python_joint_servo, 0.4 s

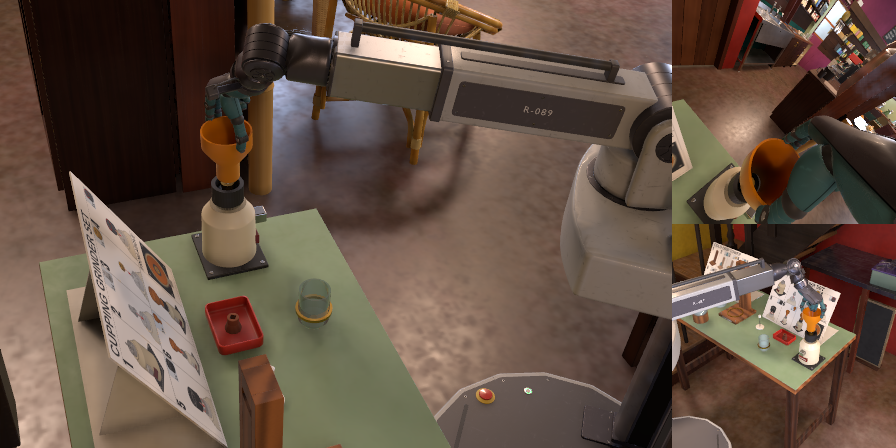R joints -16 96 141 -31 -75 57, 740 108 287, 0 0 -100, 78 -63 0, 83, tips 15 -4 122, 24 94 122, 6 94 123, -8 29 64, -17 31 56. Torso joints 708. Camera 229 1256 1132, 19 -74 -64, -95 -30 6
arm.servo_j([-0.271, 1.667, 0.141, -0.535, -1.301, 0.997])
arm.gripper.move(0.083)
arm.move_thumb(0.015, -0.004, 0.122)
arm.move_index(0.024, 0.094, 0.122)
arm.move_middle(0.006, 0.094, 0.123)
arm.move_ring(-0.008, 0.029, 0.064)
arm.move_little(-0.017, 0.031, 0.056)
torso.move(0.708)

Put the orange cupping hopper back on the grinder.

arm.servo_j([-0.267, 1.651, 0.139, -0.528, -1.274, 0.995])
arm.gripper.move(0.068)
arm.move_thumb(0.017, 0.023, 0.122)
arm.move_index(0.023, 0.076, 0.123)
arm.move_middle(0.006, 0.085, 0.123)
arm.move_ring(-0.008, 0.029, 0.063)
arm.move_little(-0.016, 0.031, 0.057)
